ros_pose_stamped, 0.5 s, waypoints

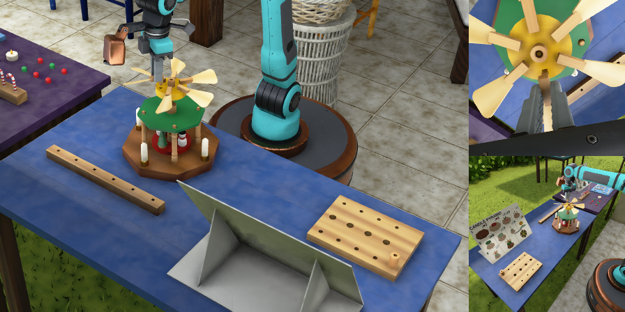R 734 -19 269, 2 -1 -100, 52 86 0, 11. Camera 1942 958 1230, -67 -40 -62, -54 84 5
pose: {position: {x: 0.7336, y: -0.0195, z: 0.2686}, orientation: {x: 0.269, y: 0.963, z: -0.001, w: 0.013}}
gripper: {position: 0.0110}

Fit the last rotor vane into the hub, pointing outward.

pose: {position: {x: 0.7341, y: -0.0196, z: 0.2437}, orientation: {x: 0.269, y: 0.963, z: -0.001, w: 0.013}}
gripper: {position: 0.0000}
